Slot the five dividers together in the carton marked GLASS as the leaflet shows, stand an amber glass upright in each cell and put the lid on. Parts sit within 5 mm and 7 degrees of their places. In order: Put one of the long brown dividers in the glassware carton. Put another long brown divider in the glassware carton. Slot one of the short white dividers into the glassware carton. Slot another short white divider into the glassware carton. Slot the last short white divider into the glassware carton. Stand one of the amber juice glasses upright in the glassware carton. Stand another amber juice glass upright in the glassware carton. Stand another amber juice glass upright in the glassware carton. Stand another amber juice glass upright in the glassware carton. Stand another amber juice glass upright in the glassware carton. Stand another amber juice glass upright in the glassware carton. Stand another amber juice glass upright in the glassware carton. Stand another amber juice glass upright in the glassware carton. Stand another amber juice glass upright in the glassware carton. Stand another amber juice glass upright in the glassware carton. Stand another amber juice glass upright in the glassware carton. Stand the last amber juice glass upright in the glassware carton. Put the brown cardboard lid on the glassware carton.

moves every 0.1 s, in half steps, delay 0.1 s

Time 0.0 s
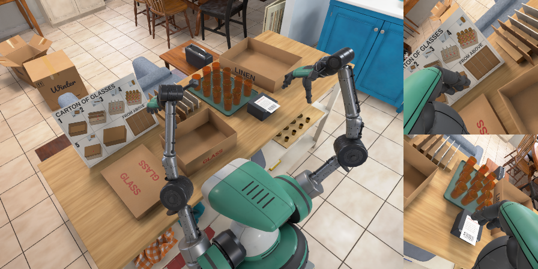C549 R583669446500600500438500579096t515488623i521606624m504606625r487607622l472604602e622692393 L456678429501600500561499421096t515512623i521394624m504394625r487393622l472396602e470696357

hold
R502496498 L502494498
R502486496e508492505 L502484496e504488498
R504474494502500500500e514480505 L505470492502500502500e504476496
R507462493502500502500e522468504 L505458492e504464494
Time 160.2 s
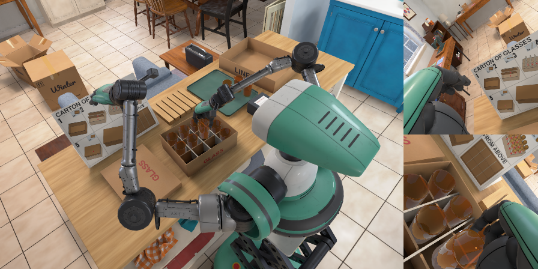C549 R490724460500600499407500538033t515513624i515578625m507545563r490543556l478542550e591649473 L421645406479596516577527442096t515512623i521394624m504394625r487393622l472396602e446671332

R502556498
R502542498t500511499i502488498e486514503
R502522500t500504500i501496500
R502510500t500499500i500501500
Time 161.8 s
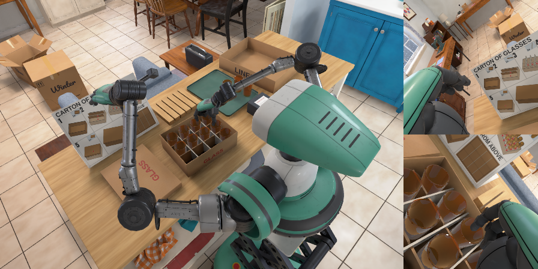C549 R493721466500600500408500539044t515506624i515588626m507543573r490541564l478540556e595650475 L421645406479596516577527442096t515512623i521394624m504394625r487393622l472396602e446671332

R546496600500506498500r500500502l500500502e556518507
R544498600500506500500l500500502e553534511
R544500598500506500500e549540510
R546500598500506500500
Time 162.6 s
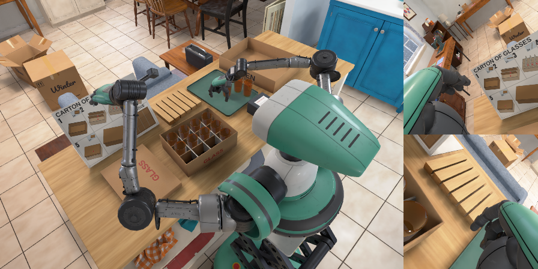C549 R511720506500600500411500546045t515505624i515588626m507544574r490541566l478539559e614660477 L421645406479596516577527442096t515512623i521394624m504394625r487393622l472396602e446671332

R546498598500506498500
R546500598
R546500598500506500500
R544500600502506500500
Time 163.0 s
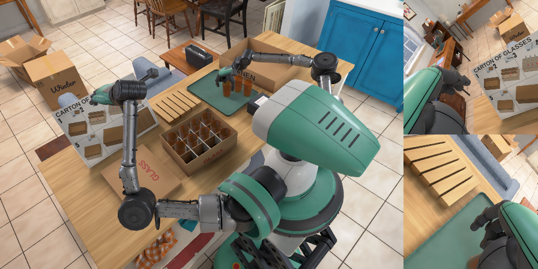C549 R520720526501600499413501549045t515505624i515588626m507544574r490541566l478539559e616663477 L421645406479596516577527442096t515512623i521394624m504394625r487393622l472396602e446671332

R544498600502506500500e481512506
R540500592502506500500e475506506
R537498581
R527500559502504500500
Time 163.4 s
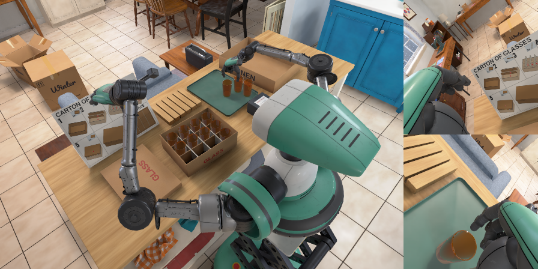C549 R528719546500600500415500552045t515505624i515588626m507544574r490541566l478539559e612666479 L421645406479596516577527442096t515512623i521394624m504394625r487393622l472396602e446671332

R514500529
hold
hold
R500498498500500500500
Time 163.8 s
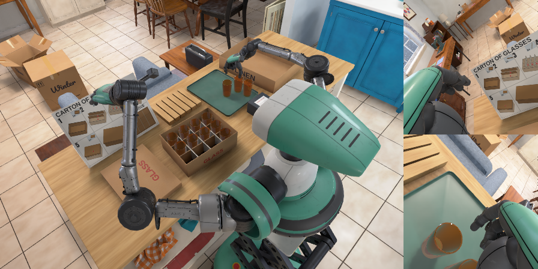C549 R530720551500600500415500553045t515505624i515588626m507544574r490541566l478539559e609667479 L421645406479596516577527442096t515512623i521394624m504394625r487393622l472396602e446671332

hold
hold
R482520500
R466540499
R460556499
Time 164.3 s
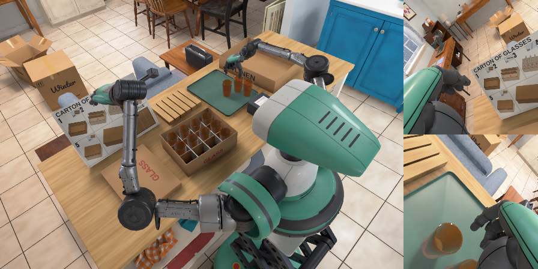C549 R530720551500600500415500553045t515505624i515588626m507544574r490541566l478539559e609668479 L421645406479596516577527442096t515512623i521394624m504394625r487393622l472396602e446671332

R468554499t500503500i500498500
R482548500t500505500i500496500
R494538499i500496500
R500522500t500504500i500496500
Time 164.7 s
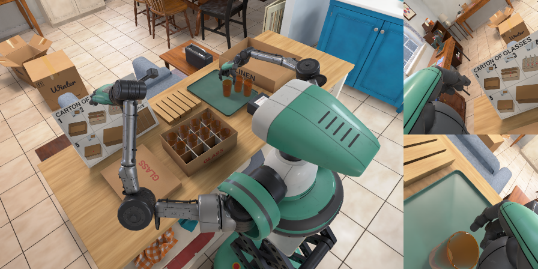C549 R523731551500600500415501553042t515508624i515586626m507544574r490541566l478539559e602672480 L421645406479596516577527442096t515512623i521394624m504394625r487393622l472396602e446671332

Rt500504500i500495500
Rt500504500i500495500
Rt500503500i500495500
Rt500501500i500498500
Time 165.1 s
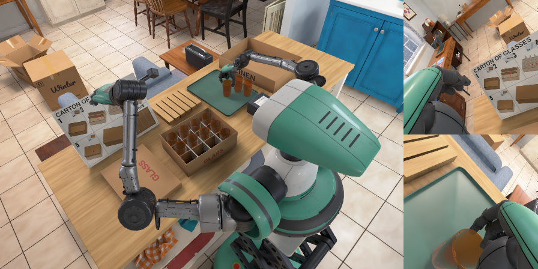C549 R523734551500600500415500553035t515512624i515580626m507544574r490541566l478539559e602674481 L421645406479596516577527442096t515512623i521394624m504394625r487393622l472396602e446671332

Rt501507499i501493499m500500499r500500499l501500499
Rt501512499i501488499m500500497r500500497l501500497
R502488500t501514498i502486498
R500474500t501516498i502485498m500500497r500500497l501500497
R500448500i501485498m500500497r500500497e498474500
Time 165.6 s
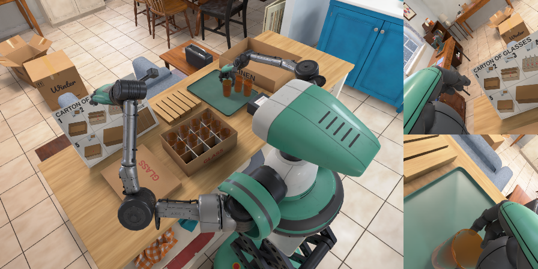C549 R523734551500600500415500553033t515513624i515578625m507544571r490541564l479539557e602673481 L421645406479596516577527442096t515512623i521394624m504394625r487393622l472396602e446671332

R500422500m500500497l500500498
R499400494m500500497r500500497l500500498
R495390484
R490404457500496500500m500500497r500500497l500501498
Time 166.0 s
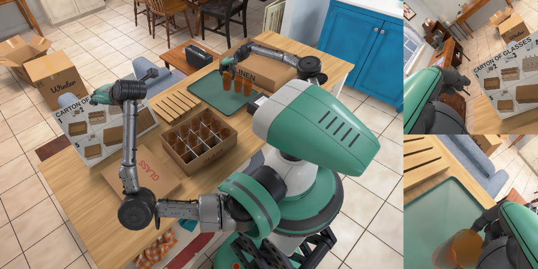C549 R523720551500600500415500553032t515514624i515578625m507544567r490540560l479540554e603668480 L421645406479596516577527442096t515512623i521394624m504394625r487393622l472396602e446671332

R485438422500488500500e537464491
R481472396500482498500m500500497r499501498l500501498
R478488386498480500500
R476496384498480500500
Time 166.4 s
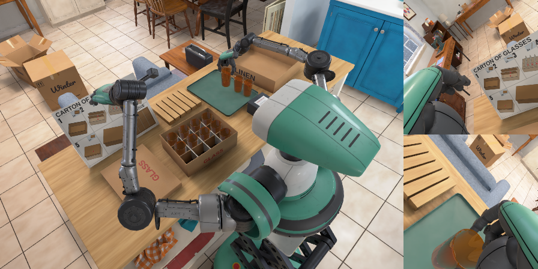C549 R520707538500600501412500547032t515514624i515578625m507544564r490541558l479541552e610661478 L421645406479596516577527442096t515512623i521394624m504394625r487393622l472396602e446671332

R474500383498480500500m500501499r500501499l500501499e529494492
R474500381498482500500e521488492
R474500381498482500500e517492493
R474498381498482500500r500502499e508490495
